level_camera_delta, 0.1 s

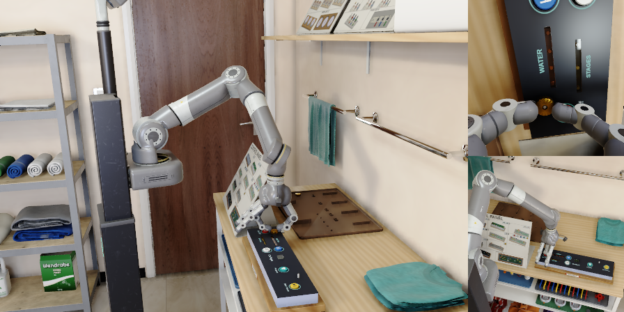R 116 667 1489, -5 100 0, -100 -5 2, 16, tips 0 -22 158, 30 126 155, 0 17 161, -30 126 155. Base. Camera 738, -1 26 97, 100 4 0

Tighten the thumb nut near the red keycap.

R499501500500495500499t500499500i500500500m500501500r500500500 B500500500
